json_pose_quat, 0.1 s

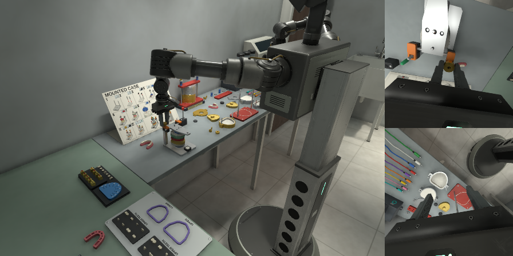R 434 -368 251, 0 0 -100, -85 53 0, 81. L 503 446 143, 0 0 -100, -10 99 0, 24. Base. Camera -458 1040 755, 67 -55 -50, -63 -78 0
{"right": {"position": [0.434, -0.368, 0.251], "rotation": [0.001, -0.483, 0.876, 0.000], "gripper": 0.081}, "left": {"position": [0.503, 0.446, 0.143], "rotation": [0.000, 0.051, -0.999, 0.001], "gripper": 0.024}, "base": [0.000, 0.000, 0.000]}

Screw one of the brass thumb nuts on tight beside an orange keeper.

{"right": {"position": [0.435, -0.368, 0.251]}, "left": {"position": [0.503, 0.446, 0.142], "rotation": [0.001, -0.222, -0.975, 0.001], "gripper": 0.000}}
